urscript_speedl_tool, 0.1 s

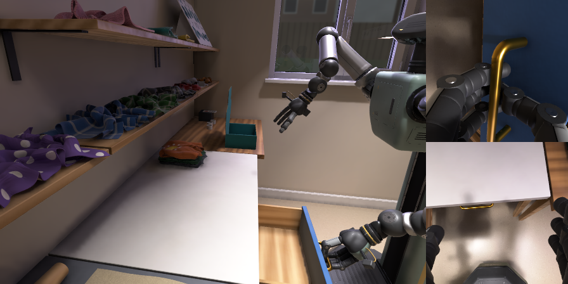R 325 296 1132, -57 82 9, 17 0 99, 119, tips 0 -69 145, 23 67 147, 0 67 147, -23 67 147. L 366 604 639, -72 69 11, -68 -72 11, 0, tips 0 2 140, 23 4 143, 0 -8 147, -23 4 143. Base. Camera 1268, 1 32 95, 100 -2 0

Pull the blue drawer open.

speedl(in_tool([0.000, 0.000, 0.000, 0.00, 0.00, 0.00]), a=5) # right
rq_move(15) # right
set_thumb([0.000, 0.000, 0.000]) # right
set_index([0.000, 0.000, 0.000]) # right
set_middle([0.000, 0.000, 0.000]) # right
set_ring([0.000, 0.000, 0.000]) # right
speedl(in_tool([0.002, -0.045, -0.045, 0.11, -0.02, -0.02]), a=5) # left
rq_move(255) # left
set_thumb([0.000, 0.000, 0.000]) # left
set_index([0.000, 0.000, 0.000]) # left
set_middle([0.000, 0.000, 0.000]) # left
set_ring([0.000, 0.000, 0.000]) # left
set_base([0.000, 0.000, 0.00])
